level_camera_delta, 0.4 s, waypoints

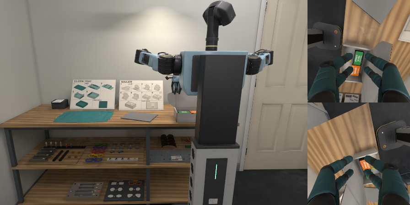R 480 261 1487, -6 100 7, -28 5 -96, 25, tips 18 -21 131, 19 21 131, -19 21 131, -19 -21 131. L 177 284 1469, 0 100 5, -22 -5 97, 26, tips 18 21 131, 19 -21 131, -19 -21 131, -19 21 131. Base. Camera 514, 0 25 97, 100 -1 0

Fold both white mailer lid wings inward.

R466495575495464509501t500500500i500500500m500500500r500500500 L471472584496523485500i500500500m500499500r500500500 B500500500
